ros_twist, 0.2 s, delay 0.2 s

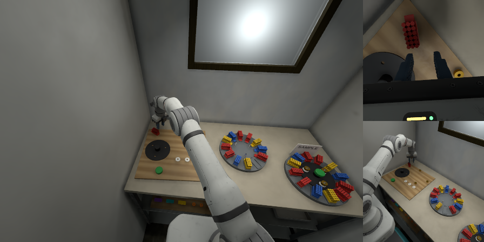R 715 382 97, 7 10 -99, 82 -57 0, 37. Base. Camera 6 159 807, 73 7 -67, 10 -99 0

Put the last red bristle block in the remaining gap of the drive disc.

twist: {linear: {x: -0.001, y: 0.040, z: -0.018}, angular: {x: 0.00, y: 0.00, z: 0.00}}
gripper: {position: 0.037}
cmd_vel: {linear: {x: 0.000, y: 0.000}, angular: {z: 0.00}}
